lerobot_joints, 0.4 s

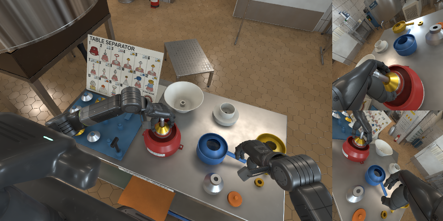R joints 105 89 -96 124 89 -57 6, 398 -329 194, 1 0 -100, 86 50 1, 26, tips 15 26 124, 24 67 125, 7 67 125, -10 41 66, -21 40 59. L joints 55 21 -52 107 47 -82 19, 471 -4 113, -3 -2 -100, -71 70 1, 56, tips 15 -10 125, 24 -81 126, 6 -80 125, -10 -41 62, -22 -40 56. Torso joints 257. Base. Camera 62 -188 810, 56 23 -79, 39 -92 1
{"right_j1.pos": 105.1, "right_j2.pos": 89.2, "right_j3.pos": -96.3, "right_j4.pos": 124.3, "right_j5.pos": 89.0, "right_j6.pos": -56.6, "right_j7.pos": 5.8, "right_grip.pos": 27, "right_thumb_x.pos": 14.8, "right_thumb_y.pos": 26.5, "right_thumb_z.pos": 124.3, "right_index_x.pos": 23.8, "right_index_y.pos": 67.5, "right_index_z.pos": 125.1, "right_middle_x.pos": 6.6, "right_middle_y.pos": 67.1, "right_middle_z.pos": 124.9, "right_ring_x.pos": -9.6, "right_ring_y.pos": 40.5, "right_ring_z.pos": 65.6, "right_little_x.pos": -21.5, "right_little_y.pos": 39.6, "right_little_z.pos": 59.2, "left_j1.pos": 55.3, "left_j2.pos": 21.3, "left_j3.pos": -52.0, "left_j4.pos": 106.6, "left_j5.pos": 47.3, "left_j6.pos": -81.7, "left_j7.pos": 19.1, "left_grip.pos": 58, "left_thumb_x.pos": 14.8, "left_thumb_y.pos": -10.1, "left_thumb_z.pos": 124.7, "left_index_x.pos": 24.1, "left_index_y.pos": -80.9, "left_index_z.pos": 125.8, "left_middle_x.pos": 5.8, "left_middle_y.pos": -80.2, "left_middle_z.pos": 125.0, "left_ring_x.pos": -9.8, "left_ring_y.pos": -41.0, "left_ring_z.pos": 62.4, "left_little_x.pos": -21.6, "left_little_y.pos": -40.0, "left_little_z.pos": 56.3, "t1.pos": 256.6, "forward.pos": 0.0, "left.pos": 0.0, "turn_left.pos": 0.0}

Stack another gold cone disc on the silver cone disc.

{"right_j1.pos": 105.1, "right_j2.pos": 89.2, "right_j3.pos": -96.3, "right_j4.pos": 124.3, "right_j5.pos": 88.9, "right_j6.pos": -56.7, "right_j7.pos": 5.8, "right_grip.pos": 27, "right_thumb_x.pos": 14.5, "right_thumb_y.pos": 26.7, "right_thumb_z.pos": 123.8, "right_index_x.pos": 24.6, "right_index_y.pos": 68.5, "right_index_z.pos": 125.2, "right_middle_x.pos": 6.6, "right_middle_y.pos": 67.2, "right_middle_z.pos": 124.7, "right_ring_x.pos": -9.6, "right_ring_y.pos": 40.5, "right_ring_z.pos": 64.8, "right_little_x.pos": -21.2, "right_little_y.pos": 39.5, "right_little_z.pos": 58.6, "left_j1.pos": 55.2, "left_j2.pos": 21.4, "left_j3.pos": -52.0, "left_j4.pos": 106.7, "left_j5.pos": 47.3, "left_j6.pos": -81.7, "left_j7.pos": 19.1, "left_grip.pos": 55, "left_thumb_x.pos": 14.8, "left_thumb_y.pos": -11.6, "left_thumb_z.pos": 124.7, "left_index_x.pos": 24.1, "left_index_y.pos": -79.5, "left_index_z.pos": 125.8, "left_middle_x.pos": 5.8, "left_middle_y.pos": -78.5, "left_middle_z.pos": 124.7, "left_ring_x.pos": -9.9, "left_ring_y.pos": -41.2, "left_ring_z.pos": 62.9, "left_little_x.pos": -21.3, "left_little_y.pos": -40.1, "left_little_z.pos": 56.4, "t1.pos": 256.7, "forward.pos": -0.1, "left.pos": 0.0, "turn_left.pos": 0.0}
